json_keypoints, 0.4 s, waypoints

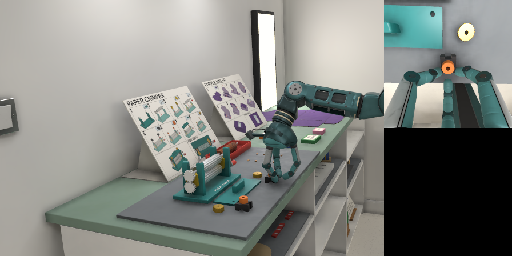R 375 -67 891, 0 0 -100, -83 -56 0, 23, tips 0 -22 152, 21 12 152, -10 6 148. Base. Camera 560 1089 1277, 6 -98 -19, -100 -4 -7
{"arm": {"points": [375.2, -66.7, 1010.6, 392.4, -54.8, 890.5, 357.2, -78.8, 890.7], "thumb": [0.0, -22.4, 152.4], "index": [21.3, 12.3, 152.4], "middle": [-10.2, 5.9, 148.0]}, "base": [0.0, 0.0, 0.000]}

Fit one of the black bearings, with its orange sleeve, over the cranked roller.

{"arm": {"points": [378.4, -67.9, 1030.8, 389.4, -60.3, 910.8, 366.6, -75.9, 910.8], "thumb": [0.0, -13.4, 148.8], "index": [10.0, 5.7, 147.0], "middle": [-9.8, 5.8, 147.6]}}
